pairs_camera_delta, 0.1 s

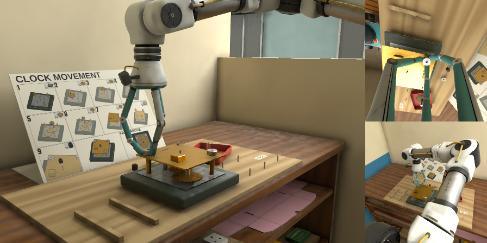R -77 66 796, 0 98 20, -51 -17 84, 17, tips 0 -15 198, 16 6 199, -11 9 199. Base. Camera 320, 0 -98 -20

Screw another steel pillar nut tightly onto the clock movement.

position x=-2 y=-1 z=-1 rotation rx=-0.1 ry=+11.5 rz=+2.2 grip=+2 thumb thumb_x=+0 thumb_y=+23 thumb_z=-9 index index_x=-34 index_y=-13 index_z=-15 middle middle_x=+29 middle_y=-18 middle_z=-15 | base forward=+0 left=+0 turn_left=+0.0
